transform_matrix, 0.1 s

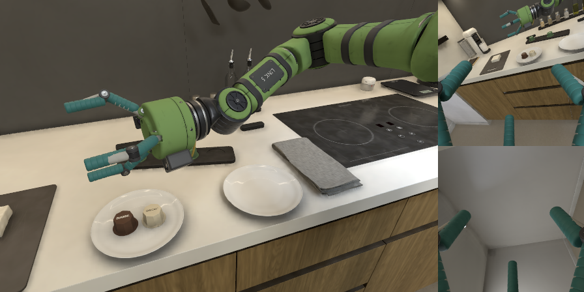R 576 -338 281, 97 25 2, 10 -32 -94, 102. L 422 111 294, 26 -96 -9, -96 -27 5, 102. Camera 494 -25 448, -27 -81 -51, -95 32 -2
right matrix: 0.233 0.101 0.967 0.576 -0.913 -0.320 0.254 -0.338 0.335 -0.942 0.018 0.281; gripper: 0.102
left matrix: 0.073 -0.963 0.261 0.422 -0.069 -0.266 -0.961 0.111 0.995 0.052 -0.086 0.294; gripper: 0.102

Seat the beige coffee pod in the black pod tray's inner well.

right matrix: 0.061 -0.006 0.998 0.580 -0.878 -0.475 0.050 -0.370 0.474 -0.880 -0.034 0.222
left matrix: 0.073 -0.963 0.261 0.421 -0.069 -0.266 -0.961 0.111 0.995 0.052 -0.085 0.294
